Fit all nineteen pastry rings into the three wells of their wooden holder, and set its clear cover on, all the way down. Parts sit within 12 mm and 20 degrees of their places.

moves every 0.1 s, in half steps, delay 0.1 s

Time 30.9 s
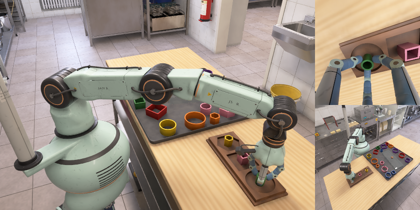C534 R584661390500600499548501588029t500477646i520511646m481511646e504594422

R500496500t500498500i502501500m498501500
R500478500m498501500
R498460504t500493500i506503500m494504500
R484458524i505503500
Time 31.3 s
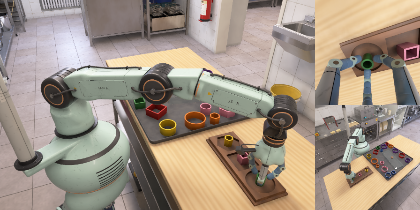C534 R585659390500600499548501588035t500475646i522513646m478512646e504594422

R468466548499502498500
R448476575
R433488597500502500500
R425496606
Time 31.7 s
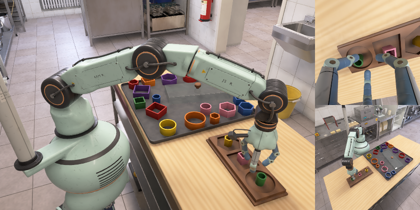C534 R578652400501600498549501587046t500469646i527515646m473516646e498572429

R422498609501504502500
R422500609501504502500
R423500610500504500500
R424500609
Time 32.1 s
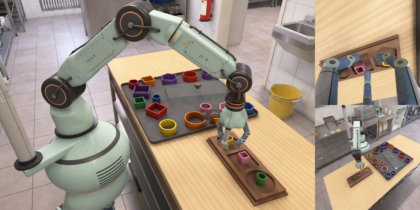C534 R564652420502600498551500586047t500469646i527515646m473516646e486551443

R423500610501504502500
R423500607501504502500
R424500609501504502500
R424500609501504502500
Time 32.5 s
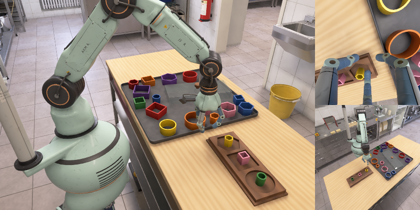C534 R545652447503600498553500585047t500469646i527515646m473516646e474539457

R424500609500504500500
R424500609500504500500
R424500609
R426498607503504500500
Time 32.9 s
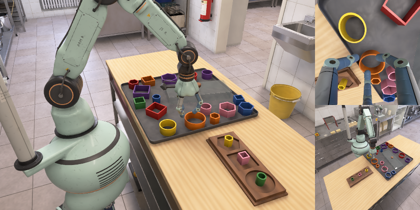C534 R531652468504600497556500583047t500469646i527515646m473516646e461533470

R426498610
R424500612501502502500
R426500610501502502500
R431502601501502502500
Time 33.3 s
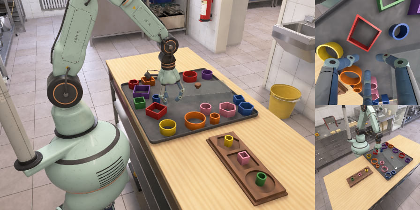C534 R512652495505600497558499582047t500469646i527515646m473516646e449530479

R440506590501502502500
R460520561501502502500
R481534530
R495528510
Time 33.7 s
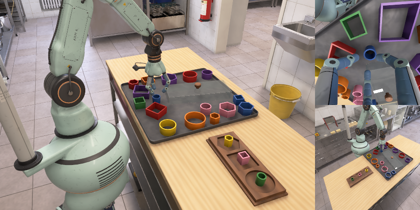C534 R500654514505600497559499581047t500469646i527515646m473516646e443530486

R501512502
hold
hold
R503506500
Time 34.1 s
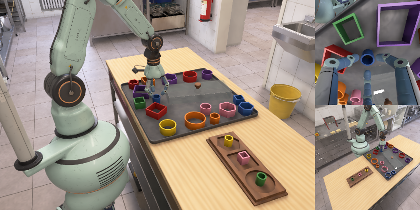C534 R499657515505600498559499581047t500469646i527515646m473516646e444532488

R506514500
R504522499
R502526499t500504500i496498500m504498500
R500524500t500509500
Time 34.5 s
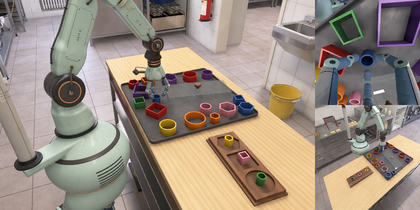C534 R500660515505600498559499581047t500469646i527515646m473516646e447533489

R498516501t500503501
R498508501t500503500i496498500m504498500
Rt500498500m499500500
Rt500503499i497498499m503498499
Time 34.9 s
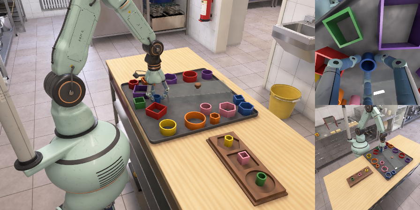C534 R500664515505600498559499581038t500474646i524514646m476514646e449534491

Rt500508497i491495496m509495496
Rt500509497i491495496m511494496
Rt500510497i488494495m513493495
Ri487493494m514492494
Rt500510496m514492494
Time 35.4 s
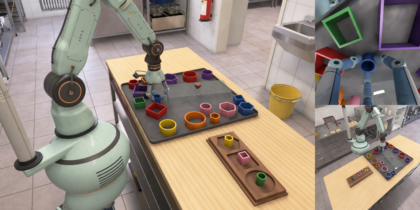C534 R500664515505600498559499581035t500476646i522512646m477513646e449534491

Ri486493494m515492494
Rt500510496
Rt500510496i485493494
R500496500i485492493m516491493
R500480500
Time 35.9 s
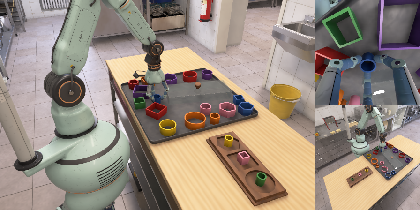C534 R500664515505600498559499581034t500477646i522512646m477514646e449534491

R502460499i485493493
R503438495
R511426485
R534448450t500512495i484493493m517491492
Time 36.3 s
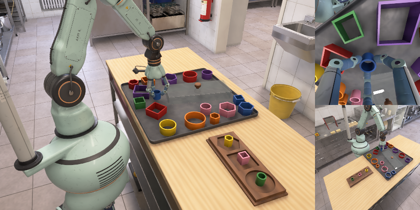C534 R500655514505600498559499581034t500476646i522512645m477513646e444531487

R559480415t500513494i482491491m519489491
R572498399t500514494i481491491m520489491
R572500397
R569500396
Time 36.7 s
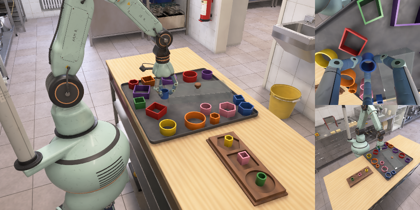C534 R511649499504600498559499581034t500477645i522512645m477513646e447529479

R569502396
R571504395
R572502397
R571502398
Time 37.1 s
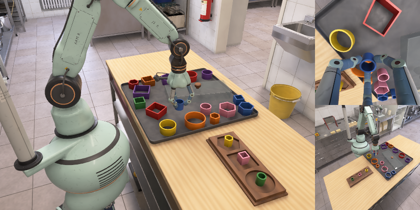C534 R526648476504600498559499581034t500477645i522512645m477513646e457531471

R569502396
R571502395
R571502398
R572504397
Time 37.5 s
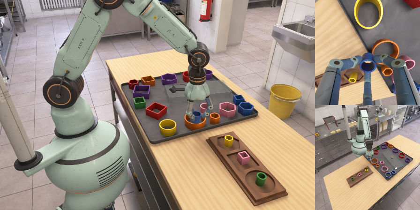C534 R541648453504600498559499581034t500477645i522512645m477513646e468536460

R572504397500500500500
R571502395i480492491m520489490
R569502396
R571502398
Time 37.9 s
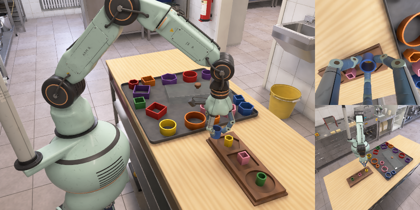C534 R556648431503600499559499581034t500477645i522512645m477513646e480545448

R572502397
R571504398
R568504401
R561502411
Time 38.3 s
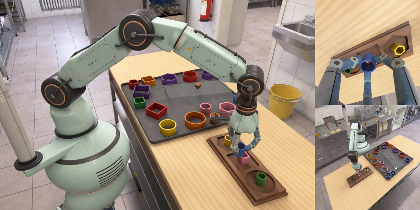C534 R571648408503600498559499580034t500477645i521513645m477513646e491560435

R553502426
R538508446
R524512466
R513508484
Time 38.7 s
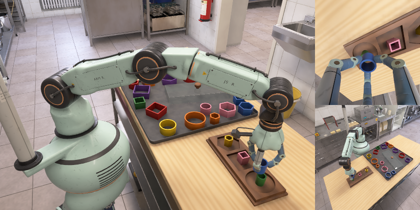C534 R582649391503600498559500580034t500477645i521513645m477513646e500580424

hold
hold
hold
R500506503499500498500
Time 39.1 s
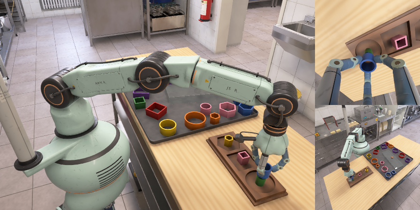C534 R584650389504600498560499580034t500477645i521513645m477513646e501585422

R497514503
R497518503i480493491m521490490
R500522500
R500526500
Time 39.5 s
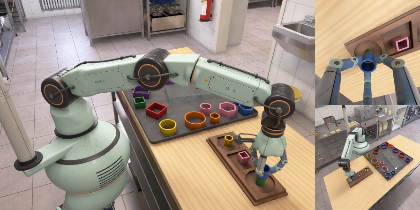C534 R584652390504600497559500580034t500477645i521513645m477513646e501583423

R500528500
R500528500
R500528500t500510496i485494494m516492493
R500520500t500503499i495498498m506497498
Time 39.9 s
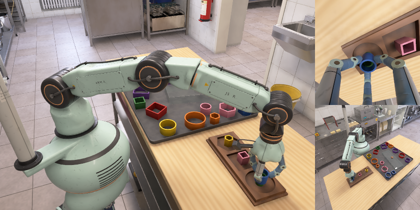C534 R584658390504600497559500580034t500477645i521513645m477514646e501584423

R500510500t500499500i501500500m499500500
R500504500t500497500i502501500m498501500
Rt500495500i504502500m496502500
Ri503502500
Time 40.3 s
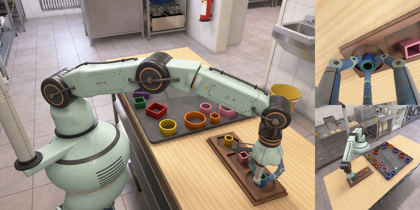C534 R584661390504600497559500580038t500475646i523514646m475515646e502585423

Rt500497500
R500496500t500497500i502501500m499500500
R500478500t500497500
R498460504t500493501i505503501m496502501
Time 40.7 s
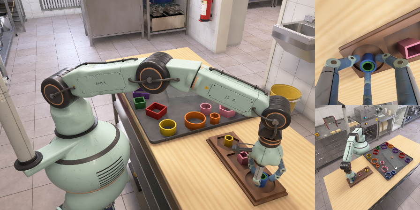C534 R584661390504600497559500580045t500471646i526516646m472516646e502585423

R489456533500502500500
R482460568500504500500m497502500
R474474599500506500500i502501500
R468490617500508500500t500499500
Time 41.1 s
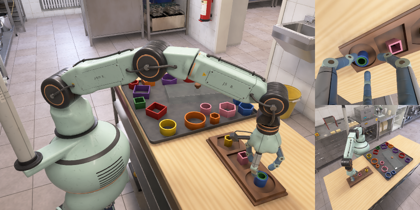C534 R582653397505600497561499580055t500464647i531518647m469518647e499575428

R466498623501508502500
R466498623501508502500
R466498623501510502500
R464500625503512500500
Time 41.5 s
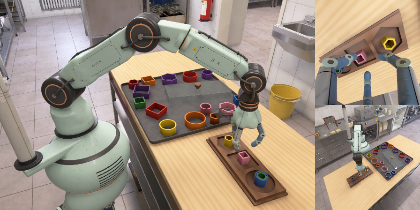C534 R576652420505600497565499576057t500463647i531519647m468518646e493559443

R466500623503510500500
R466500623501510502500
R466500623501510502500
R466498626502510499500
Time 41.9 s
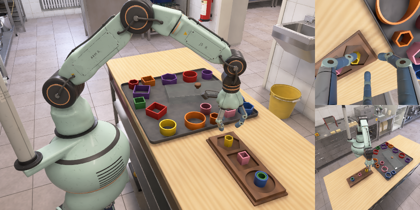C534 R567652450505600497571499570057t500463647i532519647m468518646e487551458

R467498625502510499500
R467500622501508502500
R470508610501506502500
R474518593503506500500
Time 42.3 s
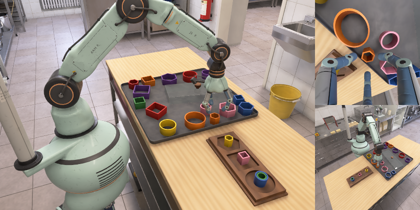C534 R561651474506600497576498565057t500463647i532519647m468518646e482548472

R482524562
R490526537501502502500
R496518517
hold
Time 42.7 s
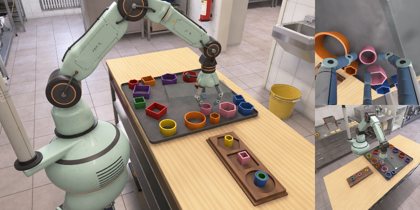C534 R556656493505600497578498562057t500463647i532519647m468518646e480550479

hold
hold
R499506498
R499512496
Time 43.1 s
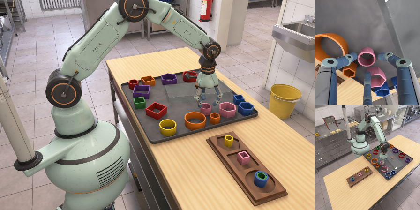C534 R556657493505600498578498562057t500463647i532519647m468518646e481550480

R499520496
R499524498t500505500i496497500m504498500
R500522500
R500518500t500505500i496497500m504498500
